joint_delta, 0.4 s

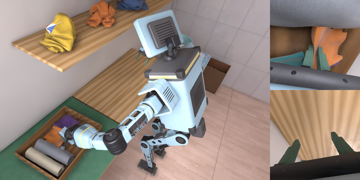R joints 66 57 -27 132 -104 100 -35, 425 -259 203, 24 24 -94, -97 0 -24, 80. L joints 68 84 -68 88 77 -31 105, 498 601 32, 53 5 -85, 84 6 53, 10. Torso joints 399. Base. Camera -134 970 1149, 31 -65 -69, -85 -51 10

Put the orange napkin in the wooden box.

L499518502517516483493509 B500500500
